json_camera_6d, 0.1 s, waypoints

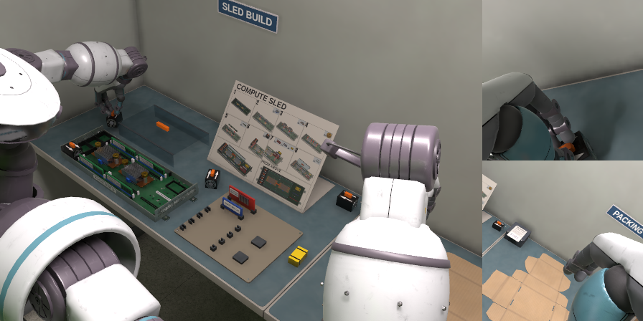R 251 112 857, -2 80 60, 67 -44 60, 119, tips 21 -14 152, 30 130 154, 6 130 155. L -483 -190 1978, 0 80 60, 98 12 -16, 5, tips 21 -45 153, 33 -71 154, 9 -71 154. Base. Camera 1133, 2 -80 -60
{"right": {"position": [0.251, 0.112, 0.857], "rotation": [-0.745, -0.415, 0.521, 0.666, -0.437, 0.605], "gripper": 0.119, "thumb": [0.021, -0.014, 0.152], "index": [0.030, 0.130, 0.154], "middle": [0.006, 0.130, 0.155]}, "left": {"position": [-0.483, -0.190, 1.978], "rotation": [0.206, -0.591, 0.780, 0.979, 0.124, -0.165], "gripper": 0.005, "thumb": [0.021, -0.045, 0.153], "index": [0.033, -0.071, 0.154], "middle": [0.009, -0.071, 0.154]}, "base": [0.000, 0.000, 0.000]}

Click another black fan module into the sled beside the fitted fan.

{"right": {"position": [0.252, 0.113, 0.857], "rotation": [-0.745, -0.417, 0.520, 0.666, -0.438, 0.604], "gripper": 0.119, "thumb": [0.021, -0.014, 0.152], "index": [0.030, 0.130, 0.154], "middle": [0.006, 0.130, 0.155]}, "left": {"position": [-0.483, -0.195, 1.973], "rotation": [0.207, -0.585, 0.784, 0.978, 0.130, -0.161], "gripper": 0.000, "thumb": [0.023, -0.057, 0.149], "index": [0.032, -0.065, 0.152], "middle": [0.008, -0.065, 0.151]}, "base": [0.000, 0.000, 0.001]}
